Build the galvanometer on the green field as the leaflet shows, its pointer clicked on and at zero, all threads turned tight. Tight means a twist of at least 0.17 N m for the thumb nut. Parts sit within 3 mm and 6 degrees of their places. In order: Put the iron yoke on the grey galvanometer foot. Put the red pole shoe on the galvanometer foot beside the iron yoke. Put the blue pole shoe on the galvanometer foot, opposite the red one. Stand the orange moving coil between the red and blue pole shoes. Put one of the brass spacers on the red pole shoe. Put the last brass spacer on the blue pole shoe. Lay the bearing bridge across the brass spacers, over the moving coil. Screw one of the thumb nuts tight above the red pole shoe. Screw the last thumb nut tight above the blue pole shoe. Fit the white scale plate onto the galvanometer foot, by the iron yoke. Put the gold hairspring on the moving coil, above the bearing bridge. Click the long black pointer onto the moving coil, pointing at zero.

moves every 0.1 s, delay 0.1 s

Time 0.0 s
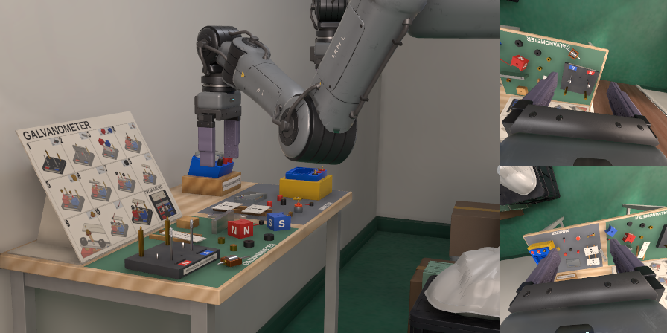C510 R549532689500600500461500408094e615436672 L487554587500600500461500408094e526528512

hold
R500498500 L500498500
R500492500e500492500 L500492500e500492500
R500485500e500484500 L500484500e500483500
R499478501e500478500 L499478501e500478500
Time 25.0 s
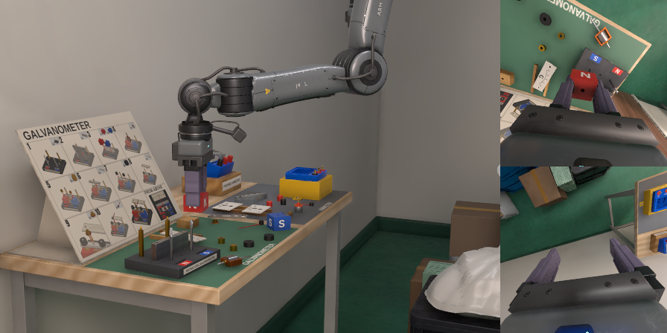C510 R591505852500600500450500413094e655409828 L473579605500600500478500402038e559513635

L477493459500517500500
L482500467500513500500
L488507476500509500500
L494510488499506500500
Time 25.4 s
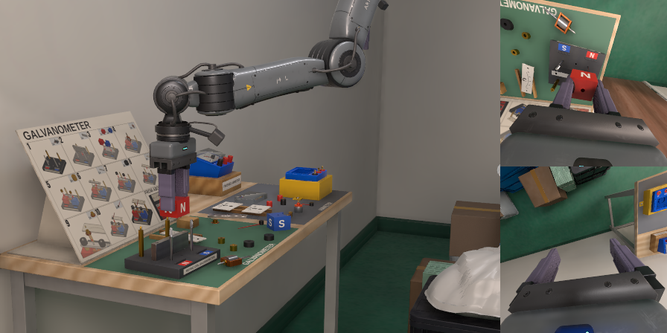C510 R591505852500600500450500413094e655409828 L464578589500600501456501410038e546508625

L498510496
hold
L500501500
hold
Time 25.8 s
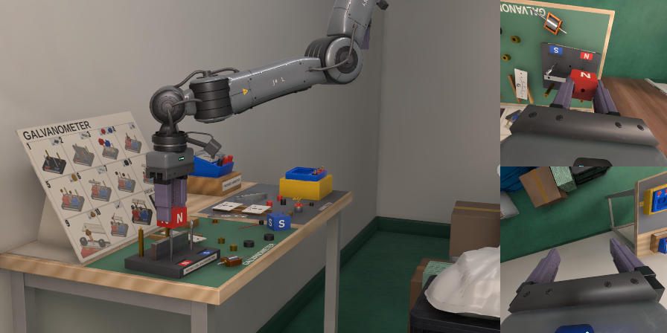C510 R591505853500600500450500413094e655409828 L464582587500600500452500412038e543507621

hold
L499500500500498500500
L498501501501496500500
L498502501
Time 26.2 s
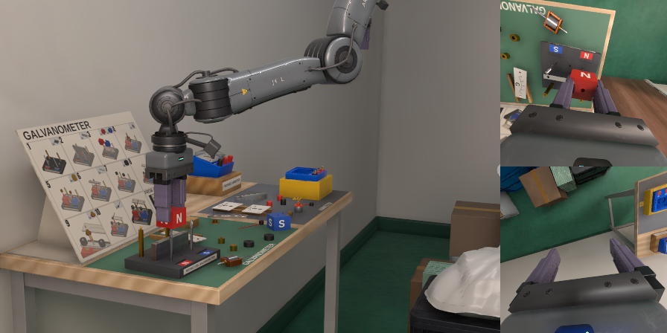C510 R591505852500600500450500413094e655409828 L463582587500600500454500411038e543506621

L499503500
L500503499
L500503500
hold
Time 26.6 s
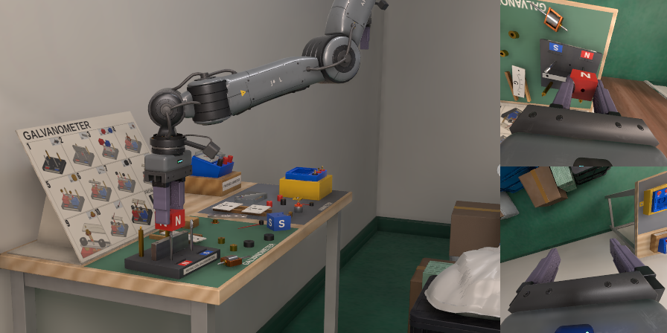C510 R591505852500600500450500413094e655409828 L463583587500600501456501410038e542506621

hold
hold
L501499500
L501496500
L501497500
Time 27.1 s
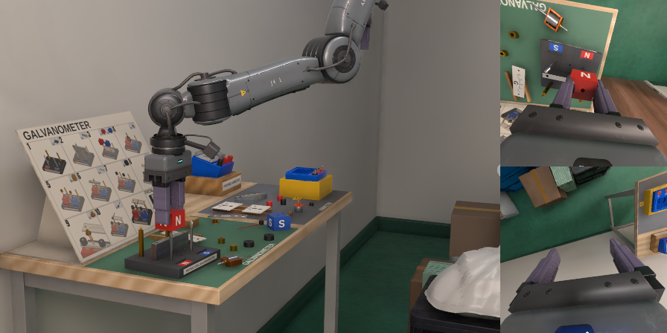C510 R591505852500600500450500413094e655409828 L463583587500600501456501410038e542506621

L500500500
L500503500
L500504500
hold
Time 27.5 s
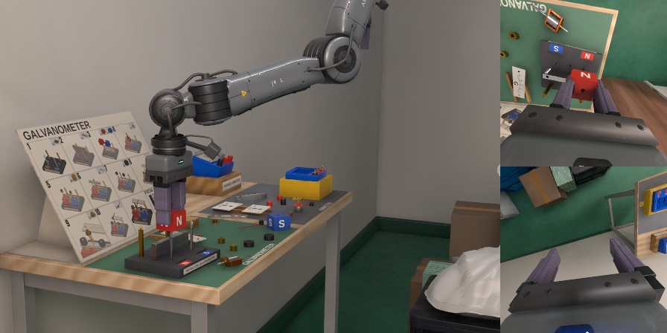C510 R591505852500600500450500413094e655409828 L463584587500600500456501410038e543506621

hold
hold
L499502500
L499507499
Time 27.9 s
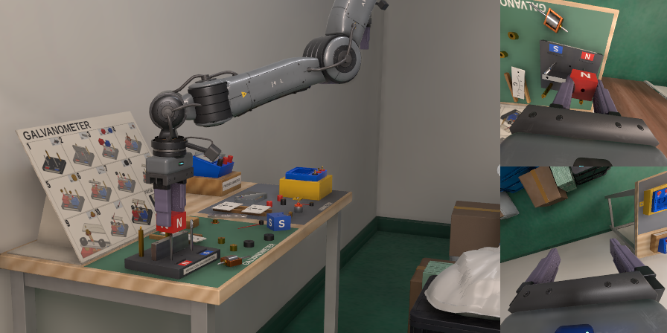C510 R591505852500600500450500413094e655409828 L463584587500600500456500410038e543506621

L499511499
L500514500
L500517500
L499518500
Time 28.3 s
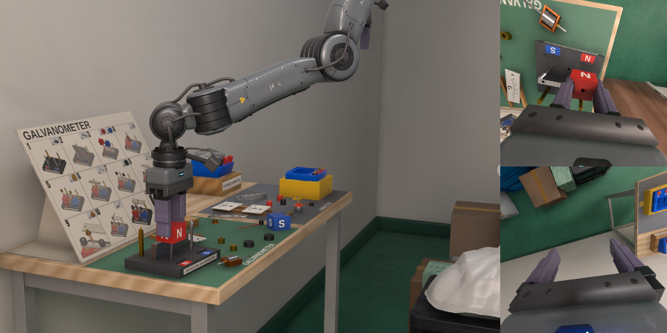C510 R591505852500600500450500413094e655409828 L463590587500600501456501410038e541505619

L499516500
L499514500
L499511500
L499507500
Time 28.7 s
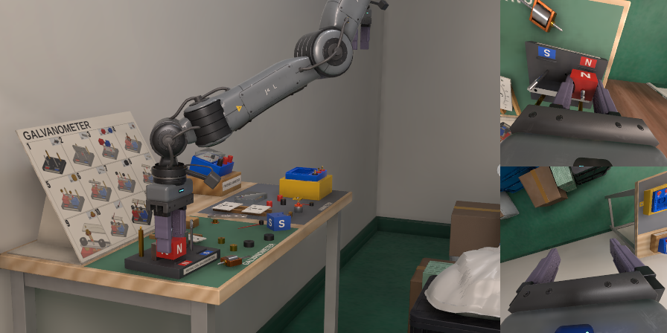C510 R591505852500600500450500413094e655409828 L463598587500600501456501410038e538503617

L499503500
L499501500
hold
hold
L499501501500500500510
L499501501500500500506
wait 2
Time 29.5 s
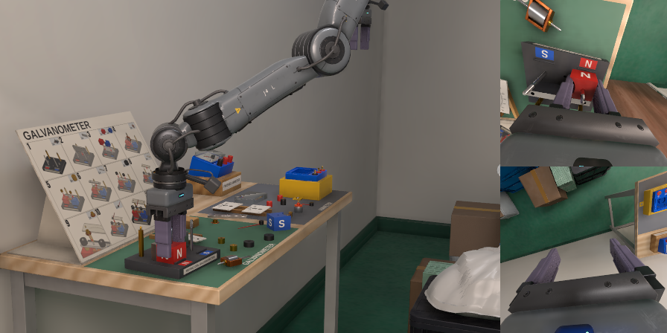C510 R591505852500600500450500413094e655409828 L463599587500600500456500410038e537502617

hold
L500500500
L501495500
L501486500
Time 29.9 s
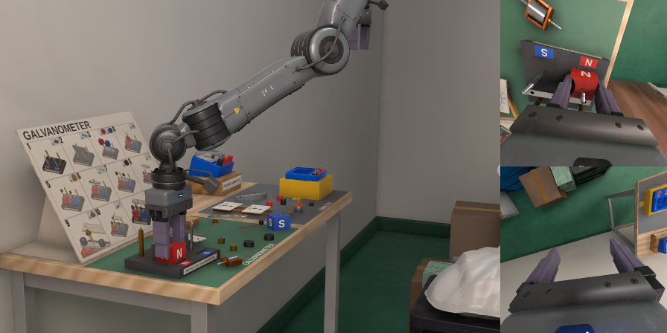C510 R591505852500600500450500413094e655409828 L463600587500600500456500410044e536502617

L500478500
L500471500
L500475500500500500500
L501488500e504500494
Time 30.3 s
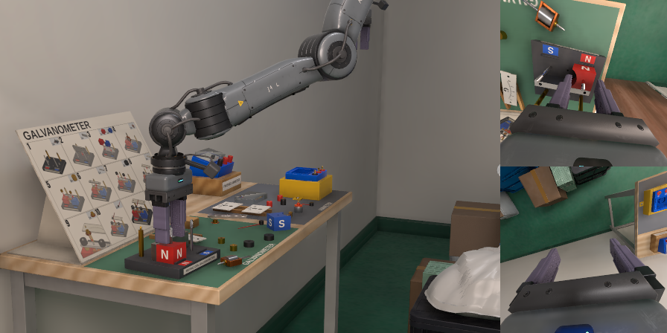C510 R591505852500600500450500413094e655409828 L463590587500600500456500410044e541505619

L501498500e499495485
Le497493483
Le495492483
Le495491483
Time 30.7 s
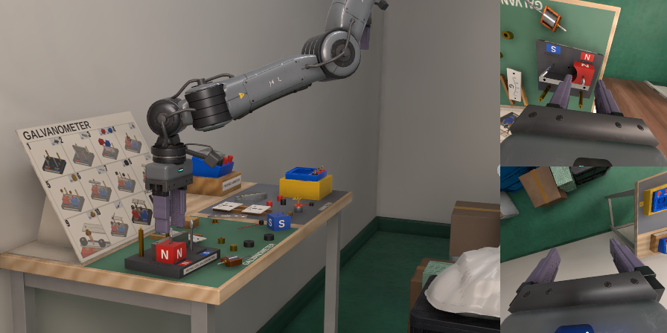C510 R591505852500600500450500413094e655409828 L463587587500600500456500410044e541504614

L503497503500497500514e500495489
L510487515500489500500e514509508
L519482529501480500500
L528489538501472500500
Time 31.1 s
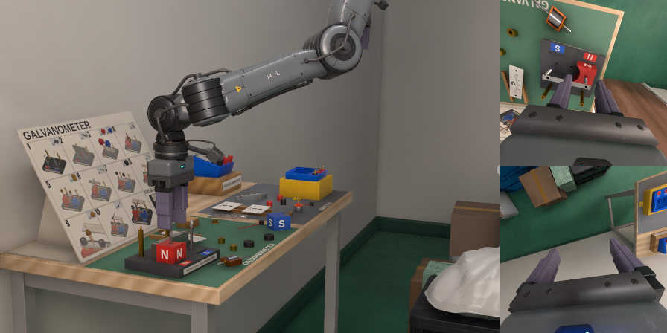C510 R591505852500600500450500413094e655409828 L464584590499600500462499407044e543503612

L532498543500466500500
L534503545500462499500
L534505546501459499500
L532505544500458500500
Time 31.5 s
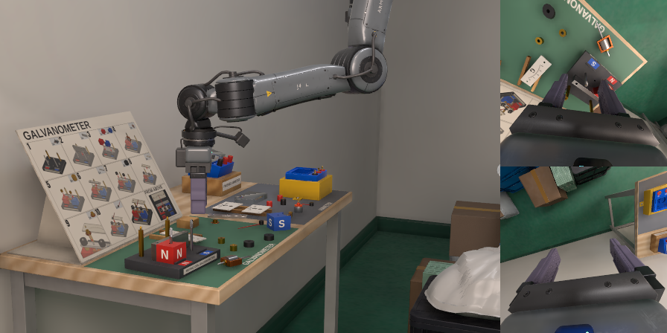C510 R591505852500600500450500413094e655409828 L477582608499600500510500401058e560513630

L531505543500458500500
L530505542500458500500
L530505543500459500500
L530505542501459500500
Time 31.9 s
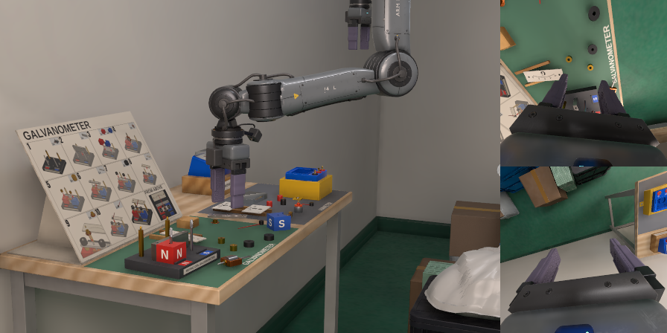C510 R591505852500600500450500413094e655409828 L491584627500600500568500427058e578514640

L531505543501458500500
L531505544500459500500
L531506544500460500500
L531506543500463500500e517494490
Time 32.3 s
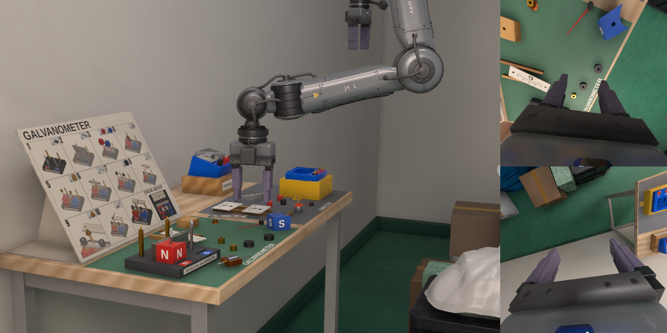C510 R591505852500600500450500413094e655409828 L504586647499600500598501481058e593511640

L529507540500467500500e512495491
L523510531500474500500e507498498
L515512523501482500500e503500505
L508513512501489499500
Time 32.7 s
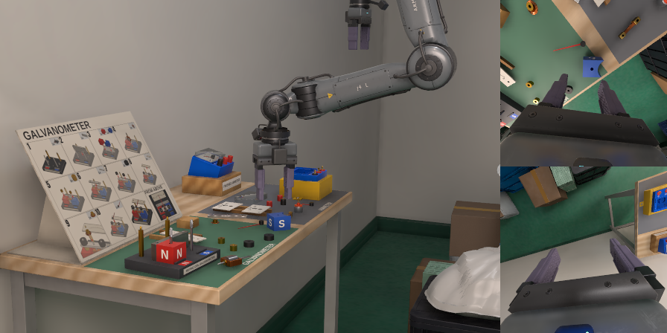C510 R591505852500600500450500413094e655409828 L516590664499600500595501530058e598510637

L502512503500494500500
L499507500500497500500
hold
L500500500
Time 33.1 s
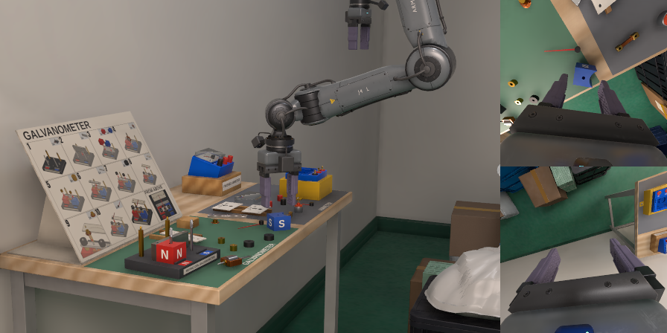C510 R591505852500600500450500413094e655409828 L518594667500600500591500541058e598510640

hold
L500502500
L500507500500501500500
L500512500
L500517500
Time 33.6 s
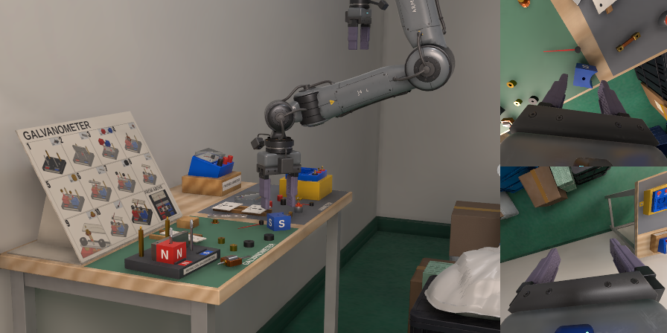C510 R591505852500600500450500413094e655409828 L518596667500600500591500541058e598510641

L500520500
L499517500
L499512500500500500460
L500506500500500500460
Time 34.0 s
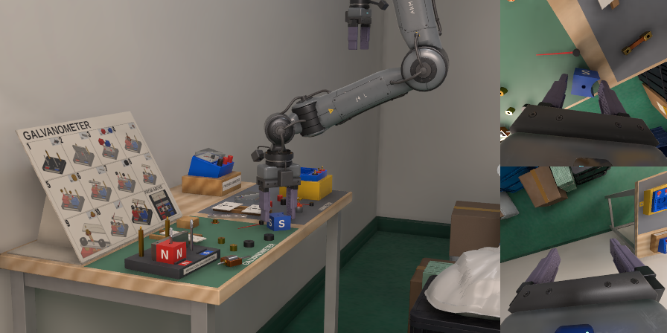C510 R591505852500600500450500413094e655409828 L518603667500600500591500541058e596510645

L500501500500500500460
hold
L500500499500500500460
L500500500500500500490
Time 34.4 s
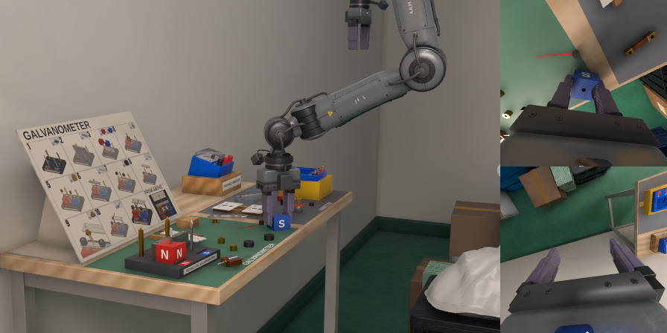C510 R591505852500600500450500413094e655409828 L518605667500600500591500541038e596510645

L500498499500501500490
L499492498500503500490
L496485496500506500500
L490481489500512501500
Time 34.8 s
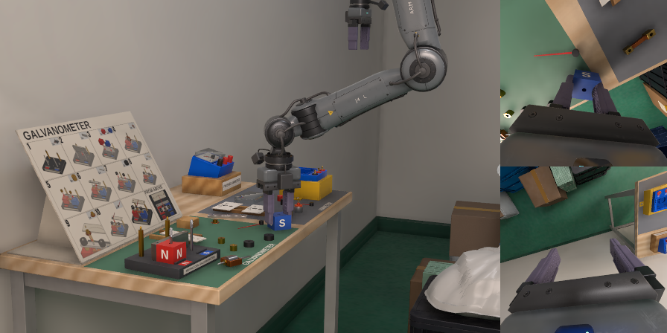C510 R591505852500600500450500413094e655409828 L518604667500600500592500539038e596510644

L485480481500519500500
L479480471500528500500
L474481466500535500500
L473483465500539500500
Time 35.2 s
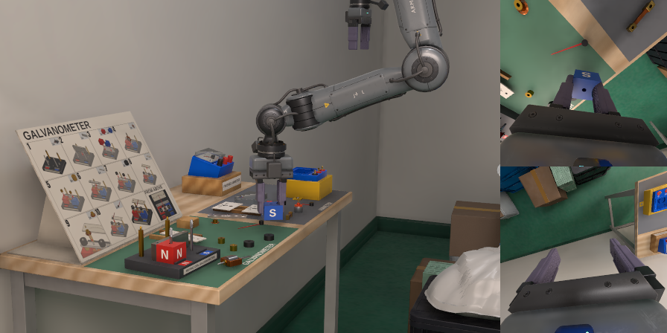C510 R591505852500600500450500413094e655409828 L512596659500600500599500511038e595511639

L473485466500540500500
L475486467500540500500
L476487467500540500500
L475487468500540500500
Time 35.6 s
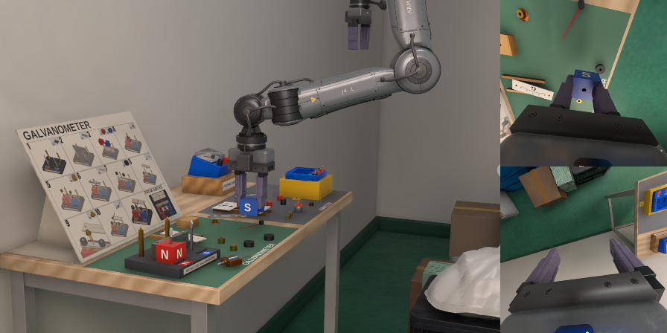C510 R591505852500600500450500413094e655409828 L501589643500600500588500452038e588512638

L475487468500540500500
L475487468500540500500e468502493
L476487467499540500500e465501490
L474486465500541500500
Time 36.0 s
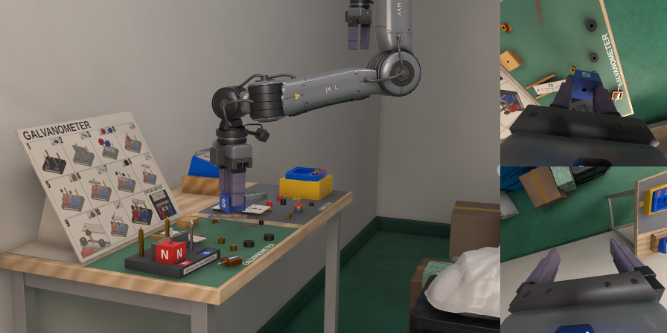C510 R591505853500600500450500413094e655409828 L490584629500600500544500410038e576514637

L473487466500540500500
L472487465500539500500
L473490464500536500500
L477497470500528500500
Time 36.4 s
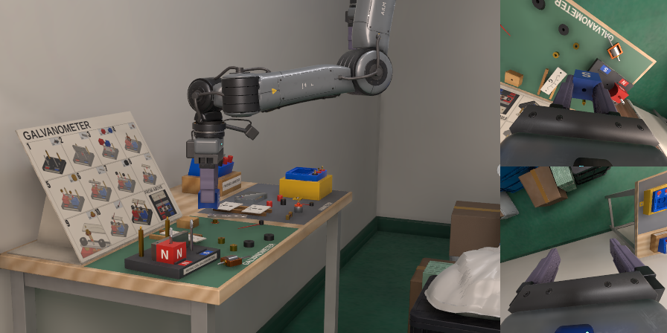C510 R591505853500600500450500413094e655409828 L479579613500600500484500401038e559513631

L484505479500519500500
L493510490500511500500
L498510497500505501500
L500506501500502501500
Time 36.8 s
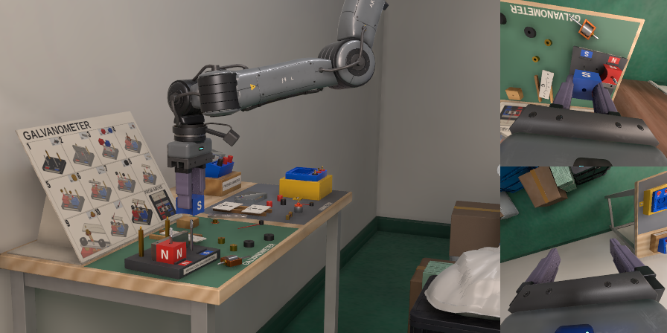C510 R591505852500600500450500413094e655409828 L472580604500600500454501411038e550508620

hold
L499498500
hold
hold
